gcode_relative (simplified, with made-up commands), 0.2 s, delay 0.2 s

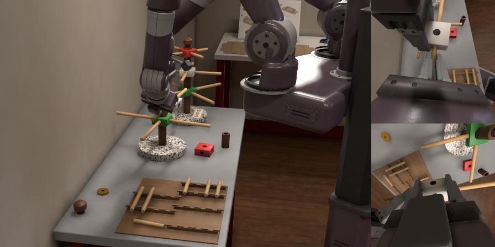R 484 93 254, 1 -2 -100, 32 -95 2, 57. L 438 144 251, 42 -62 -66, -90 -34 -26, 11. Base. Camera -474 1156 763, 58 -72 -38, -77 -63 1

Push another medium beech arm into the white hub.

T1 G91 G1 X0.0 Y0.0 Z0.0 A0.0 B0.0 C0.0 S47.0
T2 G91 G1 X-1.6 Y9.3 Z1.9 A1.6 B0.5 C-1.5 S0.0
